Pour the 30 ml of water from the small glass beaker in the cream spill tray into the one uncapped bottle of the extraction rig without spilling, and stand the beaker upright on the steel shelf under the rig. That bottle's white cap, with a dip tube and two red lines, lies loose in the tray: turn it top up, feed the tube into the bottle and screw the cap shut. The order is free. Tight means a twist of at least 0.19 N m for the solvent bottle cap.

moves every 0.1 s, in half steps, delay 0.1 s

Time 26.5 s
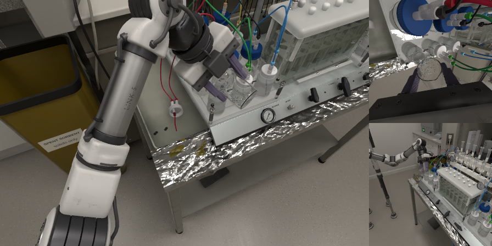C556 R526592330554584512570448549052e458594257

R500488500544500542500e484486501
R500482500544500544500e482480504
R499476502546500546500e483476507
R500474500548498547500e486472509
R501474496549498545500
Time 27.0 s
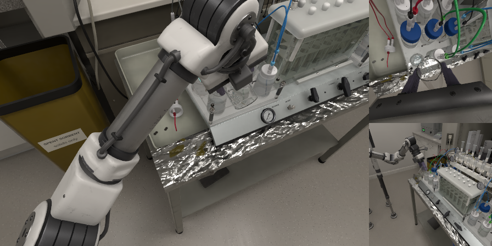C556 R525588330523587543586461533052e455590258

R503478485549498545500
R508490471546498546500
R514502456546498546500e494482505
R519522440539496541500e499490504
R522536429533496533500e508498506
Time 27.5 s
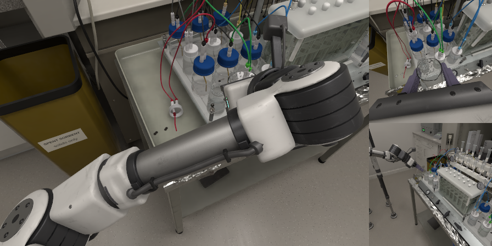C556 R528585323490564576597487523052e453585259

R519544432522496524500e515510503
R515546442514496515500e514514501
R516546447509496509500e510472517
R513566445505496506500e507416537
R508590441502494504500e519392548
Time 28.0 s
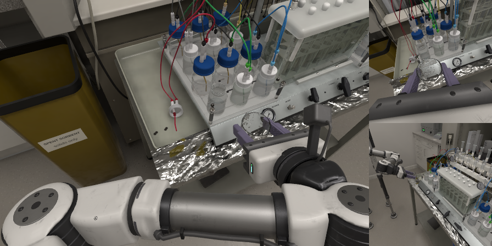C556 R532597307479548585597499525052e455584261

R497612446499494502500e531428535
R491624454498494499500e526496512
R485634467e514546491
R482638474498496499500e505570479
R480636480e498576472
